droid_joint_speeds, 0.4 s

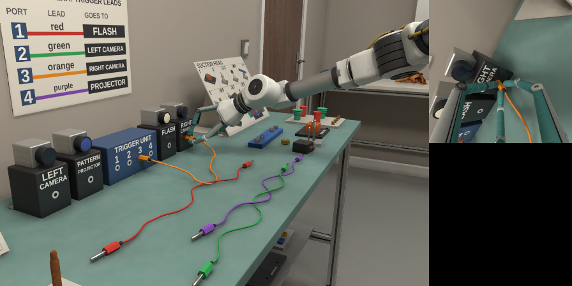R joints 62 35 -81 44 -77 16 -28, 875 -249 43, 77 24 -58, -56 -17 -81, 14, tips 0 -12 198, 12 7 199, -12 8 200. Torso joints 438. Base. Camera -27 539 371, 68 -67 -28, -70 -71 0

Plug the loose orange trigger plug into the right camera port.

[0.07, 0.47, -0.12, 0.67, -0.15, 0.05, 0.22, 0.80, 0.000, -0.034, 0.004, 0.020, 0.010, 0.000, -0.019, 0.010, 0.000, 0.000, 0.000, 0.000, 0.000]
